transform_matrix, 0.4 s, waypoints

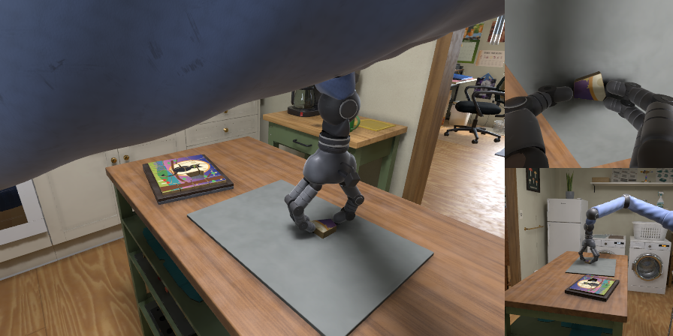R 754 -245 23, -2 1 -100, -90 43 2, 52, tips 0 -37 161, 15 37 163, -15 37 164. Base. Camera 259 -584 403, 60 70 -39, 76 -65 0
matrix: -0.427 -0.904 -0.016 0.754 -0.904 0.427 0.014 -0.245 -0.006 0.021 -1.000 0.023; gripper: 0.052; thumb: 0.000 -0.037 0.161; index: 0.015 0.037 0.163; middle: -0.015 0.037 0.164
base: 0.000 0.000 0.000

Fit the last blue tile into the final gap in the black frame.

matrix: -0.427 -0.904 -0.016 0.754 -0.904 0.427 0.014 -0.245 -0.006 0.020 -1.000 0.023; gripper: 0.045; thumb: 0.000 -0.036 0.160; index: 0.015 0.036 0.162; middle: -0.015 0.035 0.162
